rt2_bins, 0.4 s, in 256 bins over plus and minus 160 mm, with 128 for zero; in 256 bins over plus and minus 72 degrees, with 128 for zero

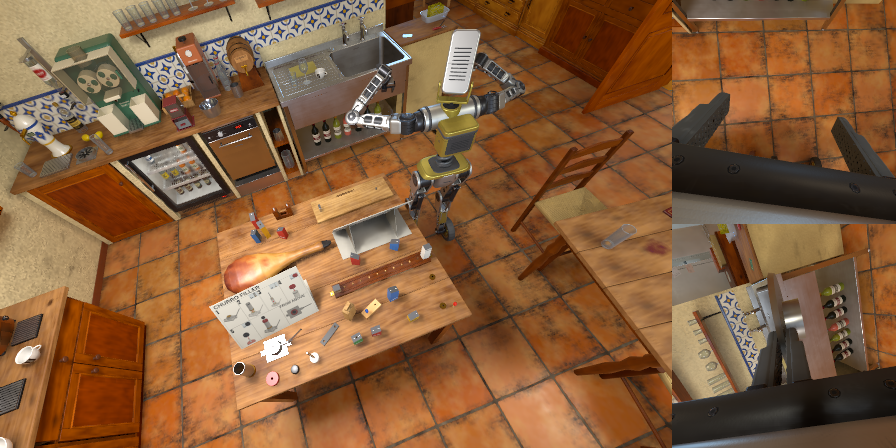R 473 -261 418, 88 0 -47, -47 0 -88, 7. L 430 246 381, 49 -7 -87, -14 -99 0, 110. Base. Camera -1124 686 1421, 55 2 -83, -19 -97 -14

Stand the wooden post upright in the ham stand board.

0 129 128 129 128 128 128 255 128 129 128 128 128 128 0 88 130 116
